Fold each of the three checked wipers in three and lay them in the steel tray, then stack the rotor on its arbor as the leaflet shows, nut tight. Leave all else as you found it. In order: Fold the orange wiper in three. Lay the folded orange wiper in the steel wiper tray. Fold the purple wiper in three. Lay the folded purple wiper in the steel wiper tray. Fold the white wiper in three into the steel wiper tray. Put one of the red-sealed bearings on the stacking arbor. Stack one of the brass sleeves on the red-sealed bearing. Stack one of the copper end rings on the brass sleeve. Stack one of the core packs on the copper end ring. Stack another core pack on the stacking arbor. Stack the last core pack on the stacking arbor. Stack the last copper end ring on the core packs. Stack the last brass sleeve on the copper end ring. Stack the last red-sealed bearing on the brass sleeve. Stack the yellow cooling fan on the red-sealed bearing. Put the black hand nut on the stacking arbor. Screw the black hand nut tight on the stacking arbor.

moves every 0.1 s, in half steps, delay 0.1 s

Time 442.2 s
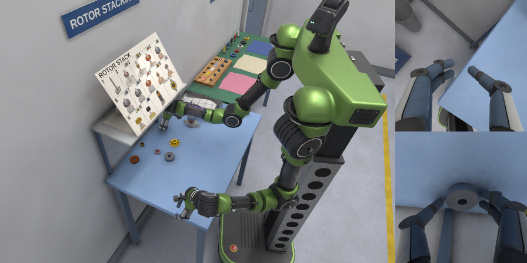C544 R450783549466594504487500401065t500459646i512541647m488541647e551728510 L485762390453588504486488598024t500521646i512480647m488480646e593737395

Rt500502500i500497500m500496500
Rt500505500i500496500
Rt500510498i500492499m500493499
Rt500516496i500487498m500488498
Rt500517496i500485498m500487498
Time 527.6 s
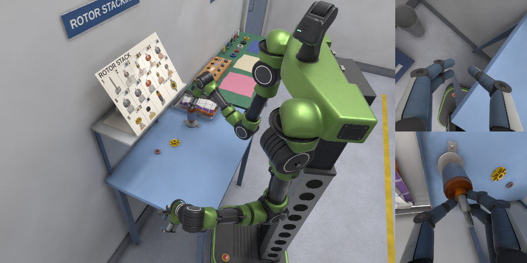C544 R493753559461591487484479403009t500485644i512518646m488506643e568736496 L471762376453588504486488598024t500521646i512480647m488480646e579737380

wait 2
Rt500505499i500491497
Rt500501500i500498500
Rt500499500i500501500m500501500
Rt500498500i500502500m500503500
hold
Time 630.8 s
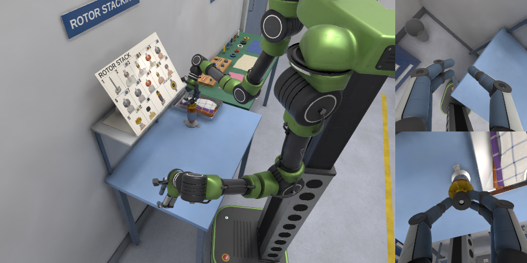C544 R494740558501600500565499576028t500477645i512522646m488522646e561685506 L471713376453588504486488598024t500521646i512480647m488480646e579688380

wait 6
R502498498500510502500
R502498500500534502500
R502498500502558500500
R502498498502574500500
R502498498502580500500
R502498498502582502500
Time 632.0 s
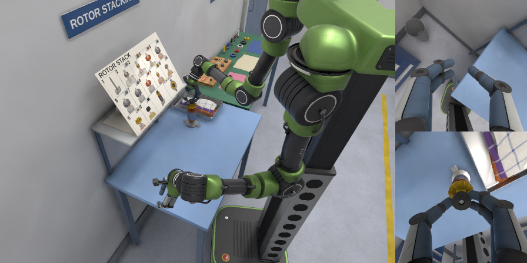C544 R494740558501600500582499558028t500477645i512522646m488522646e564686503 L471713376453588504486488598024t500521646i512480647m488480646e579688380

R502498500502582502500
R504498499502584502500
R502498498502584502500
R502498500502574502500
R500498498502550502500
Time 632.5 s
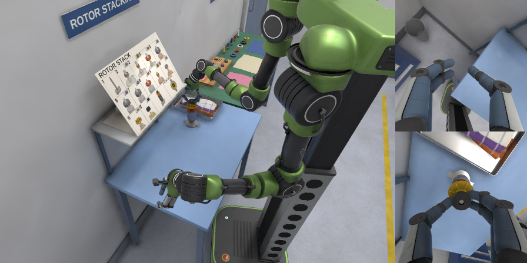C544 R494740558501600500600499504028t500477645i512522646m488522646e570688495 L471713376453588504486488598024t500521646i512480647m488480646e579688380

hold
hold
hold
hold
Rt500506498i500497499m500495499
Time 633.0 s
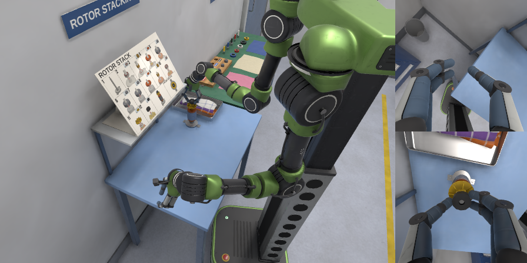C544 R494740558500600500598500482028t500477645i512522646m488522647e572688493 L471713376453588504486488598024t500521646i512480647m488480646e579688380

Rt500503500i500499500m500498500
Rt500499500i500501500m500501500
Rt500498500i500502500m500502500
Rt500497500i500503500m500503500
Rt500496500i500504500m500504500
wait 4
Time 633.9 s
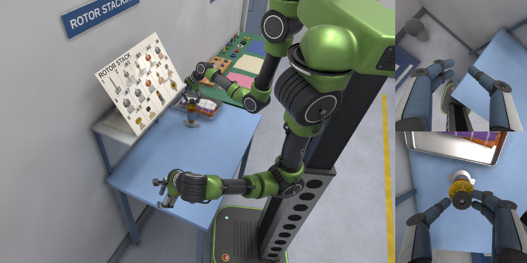C544 R494740558500600500598500482038t500472646i512527647m488527647e572688493 L471713376453588504486488598024t500521646i512480647m488480646e579688380

hold
R502500500500490500500
R504500501500466500500
R504498501500442500500
R504498501498428500500
R502498500498420500500
R500498500498418500500
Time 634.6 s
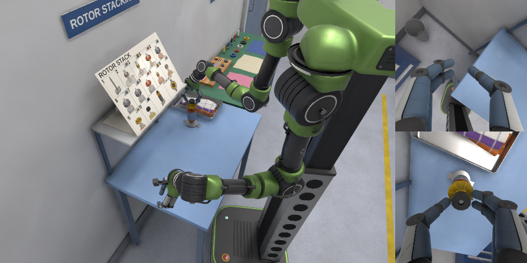C544 R495741558501600501600499507038t500472646i512527647m488527647e570688495 L471713376453588504486488598024t500521646i512480647m488480646e579688380

R502498500498416500500
R502498500498416500500
R502496500498418500500
R502498500498428500500
R500498498498450500500
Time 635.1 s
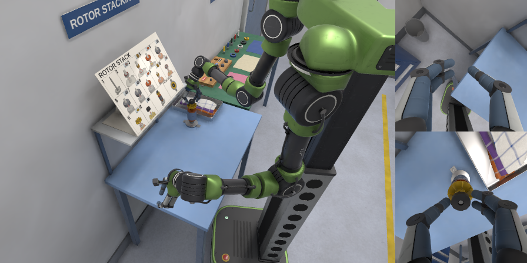C544 R495741558501600500580499561039t500472646i512527647m488527647e564686503 L471713376453588504486488598024t500521646i512480647m488480646e579688380

hold
hold
R502496498
hold
hold
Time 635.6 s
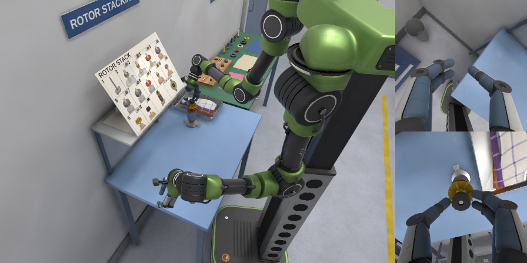C544 R494741558501600500564499576039t500472646i512527647m488527647e561685506 L471713376453588504486488598024t500521646i512480647m488480646e579688380

hold
Rt500503500i500498500m500497500
Rt500506500i500495500m500494500
hold
Rt500501500i500495500m500494500
Ri500495500m500494500
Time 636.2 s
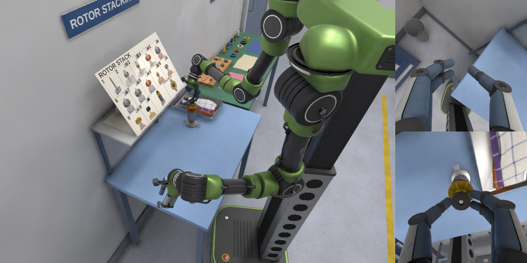C544 R494740558501600500564499576031t500475646i512524647m488523647e561685506 L471713376453588504486488598024t500521646i512480647m488480646e579688380

Ri500495500m500499499
Rt500502499i500499500m500498499
R502500498t500506498i500498499m500496498
Rt500507498i500497499m500495499
Ri500497499
hold
